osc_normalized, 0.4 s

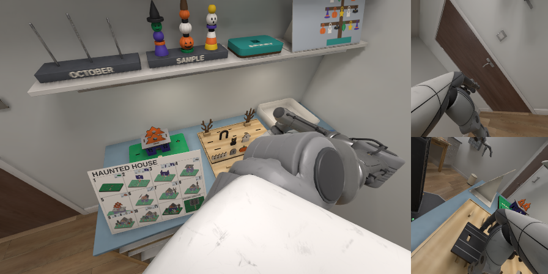R 118 -652 879, 2 3 -100, 63 77 4, 52, tips 11 4 134, 17 97 136, 7 47 71, -11 45 62. L 520 353 1043, 46 0 -89, -89 1 -46, 104, tips 9 10 133, 25 -112 135, 6 -113 135, -11 -113 131. Base. Head -58 47. Camera 93 -69 1570, 36 -58 -73, -85 -53 0

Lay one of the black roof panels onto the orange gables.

[0.389, 0.272, 0.278, -0.042, 0.028, 0.000, 0.28, 0.000, 0.000, 0.000, 0.000, 0.000, 0.000, 0.000, 0.009, -0.011, 0.000, 0.003, -0.006, -0.002, 0.001, 0.001, 0.000, 0.000, 0.000, -1.00, 0.000, 0.000, 0.000, 0.000, 0.000, 0.000, 0.000, 0.000, 0.000, 0.000, 0.000, 0.000, 0.000, 0.000, 0.000, 0.000, 0.000]
